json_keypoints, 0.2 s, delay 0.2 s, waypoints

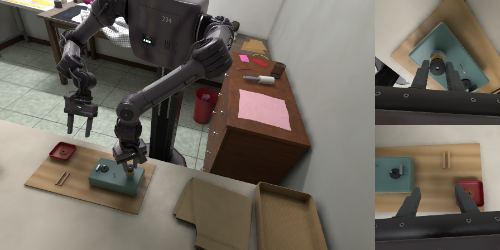R 454 -181 169, 53 10 -84, 18 -98 0, 60. L 491 66 124, 0 0 -100, 77 -64 0, 29. Camera 937 317 840, -73 -11 -67, -30 94 17
{"right": {"points": [390.4, -192.6, 269.7, 446.6, -141.3, 168.7, 461.2, -219.9, 168.5]}, "left": {"points": [490.6, 65.6, 244.2, 509.4, 50.0, 124.3, 472.1, 81.2, 124.2]}}

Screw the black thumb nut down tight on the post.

{"right": {"points": [391.9, -191.9, 270.4, 447.3, -140.8, 168.8, 462.4, -219.3, 169.0]}, "left": {"points": [492.4, 65.8, 242.4, 519.0, 63.3, 122.3, 465.3, 68.6, 122.4]}}
